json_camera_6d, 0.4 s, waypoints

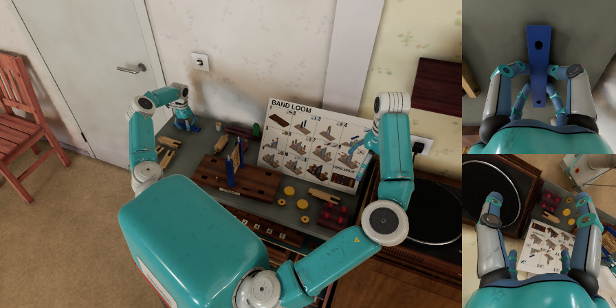R 412 27 993, 8 69 72, -69 -49 54, 126, tips 0 -73 123, 72 0 123, 0 72 123, -72 0 123. L -220 -140 1705, 8 69 72, -34 -66 67, 34, tips 0 23 122, 24 0 122, 0 -24 122, -24 0 122. Base. Camera 1125, -8 -69 -72
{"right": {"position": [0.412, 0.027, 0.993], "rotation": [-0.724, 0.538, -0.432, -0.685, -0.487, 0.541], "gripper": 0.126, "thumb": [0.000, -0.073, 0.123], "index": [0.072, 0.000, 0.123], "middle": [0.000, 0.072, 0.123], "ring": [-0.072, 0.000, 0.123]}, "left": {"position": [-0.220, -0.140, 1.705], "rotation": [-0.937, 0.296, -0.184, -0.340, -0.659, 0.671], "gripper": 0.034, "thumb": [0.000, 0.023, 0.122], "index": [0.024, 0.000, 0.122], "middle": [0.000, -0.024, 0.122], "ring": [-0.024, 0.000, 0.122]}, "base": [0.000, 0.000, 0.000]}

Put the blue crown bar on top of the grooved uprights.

{"right": {"position": [0.412, 0.027, 0.993], "rotation": [-0.724, 0.538, -0.432, -0.685, -0.487, 0.541], "gripper": 0.126, "thumb": [0.000, -0.073, 0.123], "index": [0.072, 0.000, 0.123], "middle": [0.000, 0.072, 0.123], "ring": [-0.072, 0.000, 0.123]}, "left": {"position": [-0.212, -0.162, 1.680], "rotation": [-0.952, 0.264, -0.154, -0.296, -0.671, 0.679], "gripper": 0.018, "thumb": [0.000, -0.010, 0.098], "index": [-0.020, 0.000, 0.083], "middle": [0.000, 0.020, 0.083], "ring": [0.020, 0.000, 0.084]}, "base": [0.000, 0.000, 0.000]}
